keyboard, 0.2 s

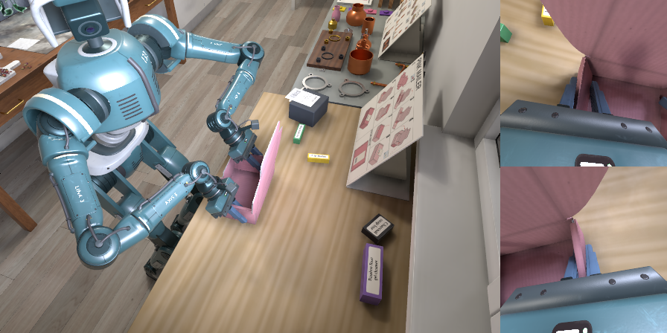R -64 841 560, 58 80 -18, -31 1 -95, 10. L -4 821 752, 61 76 -21, -32 -1 -95, 26. Base. Camera 862, -4 74 67, 100 5 0

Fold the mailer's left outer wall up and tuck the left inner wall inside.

R> a1 x2 L> d1 f8 w2 x6
